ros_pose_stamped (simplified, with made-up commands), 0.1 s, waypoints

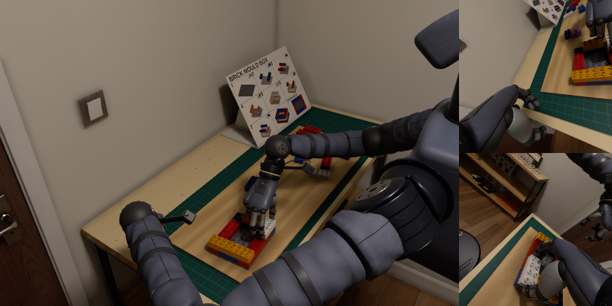R 440 68 58, -4 1 -100, -18 98 2, 58, tips 15 8 124, 24 80 125, 6 80 125, -10 43 56, -22 41 51. L 559 342 107, 0 0 -100, -76 65 0, 42, tips 15 -18 124, 23 -75 125, 7 -75 125, -10 -40 66, -21 -39 60. Camera -77 727 852, 58 -60 -55, -73 -68 -4
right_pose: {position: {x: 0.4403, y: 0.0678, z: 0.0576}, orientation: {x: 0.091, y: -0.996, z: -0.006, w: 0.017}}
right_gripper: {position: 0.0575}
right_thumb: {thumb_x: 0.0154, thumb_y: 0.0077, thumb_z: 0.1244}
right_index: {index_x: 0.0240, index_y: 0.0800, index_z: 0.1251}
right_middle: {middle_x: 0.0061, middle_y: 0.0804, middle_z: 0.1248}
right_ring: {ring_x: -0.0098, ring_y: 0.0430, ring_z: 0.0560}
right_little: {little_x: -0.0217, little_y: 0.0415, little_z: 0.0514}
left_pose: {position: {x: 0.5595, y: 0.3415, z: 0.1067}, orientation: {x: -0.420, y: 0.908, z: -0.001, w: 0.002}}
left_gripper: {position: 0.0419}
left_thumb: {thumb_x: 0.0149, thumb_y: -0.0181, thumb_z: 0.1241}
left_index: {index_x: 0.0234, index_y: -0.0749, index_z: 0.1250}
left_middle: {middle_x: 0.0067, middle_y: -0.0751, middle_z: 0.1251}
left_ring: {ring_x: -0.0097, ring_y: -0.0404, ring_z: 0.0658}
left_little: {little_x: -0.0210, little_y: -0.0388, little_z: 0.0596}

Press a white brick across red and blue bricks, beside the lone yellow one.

right_pose: {position: {x: 0.4412, y: 0.0669, z: 0.0365}, orientation: {x: 0.091, y: -0.996, z: -0.004, w: 0.019}}
right_gripper: {position: 0.0429}
right_thumb: {thumb_x: 0.0172, thumb_y: 0.0405, thumb_z: 0.1191}
right_index: {index_x: 0.0221, index_y: 0.0627, index_z: 0.1225}
right_middle: {middle_x: 0.0055, middle_y: 0.0648, middle_z: 0.1213}
right_ring: {ring_x: -0.0099, ring_y: 0.0424, ring_z: 0.0561}
right_little: {little_x: -0.0209, little_y: 0.0405, little_z: 0.0521}
left_pose: {position: {x: 0.5600, y: 0.3412, z: 0.1061}, orientation: {x: -0.418, y: 0.908, z: -0.001, w: 0.001}}
left_gripper: {position: 0.0418}
left_thumb: {thumb_x: 0.0148, thumb_y: -0.0182, thumb_z: 0.1241}
left_index: {index_x: 0.0234, index_y: -0.0750, index_z: 0.1250}
left_middle: {middle_x: 0.0067, middle_y: -0.0756, middle_z: 0.1245}
left_ring: {ring_x: -0.0097, ring_y: -0.0404, ring_z: 0.0651}
left_little: {little_x: -0.0207, little_y: -0.0388, little_z: 0.0596}
